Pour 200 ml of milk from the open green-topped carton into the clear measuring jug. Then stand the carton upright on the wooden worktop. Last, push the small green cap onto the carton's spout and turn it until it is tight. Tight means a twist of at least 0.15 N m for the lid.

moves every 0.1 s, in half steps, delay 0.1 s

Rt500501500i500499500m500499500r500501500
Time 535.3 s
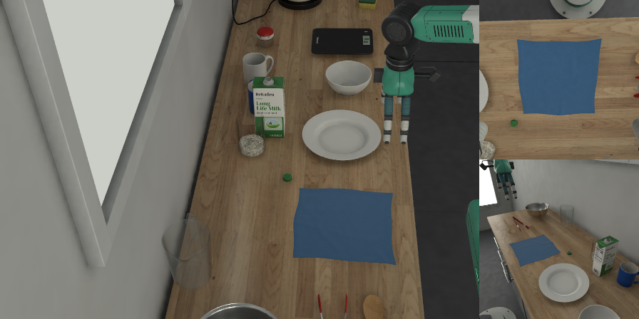C541 R571757575500600500488500401126t518426647i518574647m482574647r482426647e633683532

R497504508496508502500t500512500i500488500m500488500r500512500
R490510519492520503500
R484520537485534507500t500511499i500489499m500489499r500511499
R479526548479544508500t500507499i500490499m500490499r500510499
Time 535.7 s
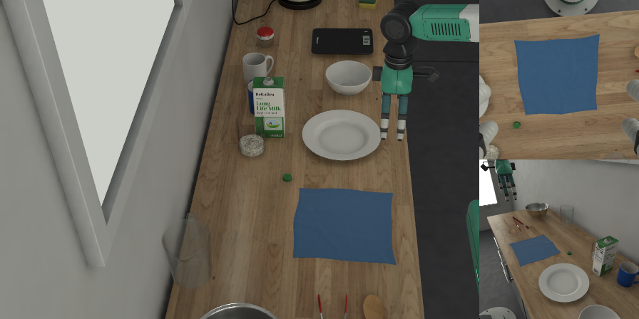C541 R570758577498600497480496402109t518437647i518563647m482563647r482437647e632683534

R476532558475552510500t500506500i500489500m500489500r500511500
R474534562475552510500t500505500i500489500m500489500r500511500
R471536565475554510500t500506500i500495500m500495500r500505500
R471538567473554509500t500507500i500496500m500496500r500504500
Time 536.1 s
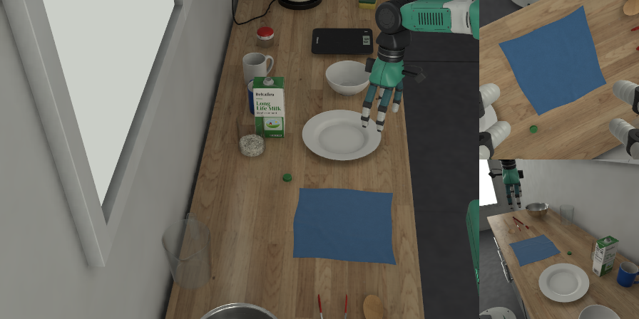C541 R565764588488598482449478417090t518444647i518551647m482551647r482449647e624685544

R471540571473554509500t500500501i500494500m500494500r500506500
R470542575473554511500t500510501i500477499m500477499r500523499
R468544577473554511500t500503500i500499500m500499500r500501500
R468544579473552511500t500512499i500490499m500490499r500510499
